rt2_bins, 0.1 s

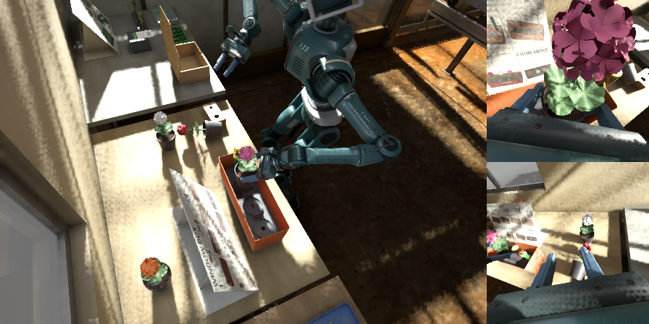R 447 69 341, 63 55 -55, 66 -75 0, 46. L 380 447 174, 75 -24 -61, -31 -95 1, 89. Base. Camera 504 1056 1045, -11 -59 -80, -99 11 5

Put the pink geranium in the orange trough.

0 128 128 128 128 128 128 148 128 128 127 128 128 128 71 128 128 128
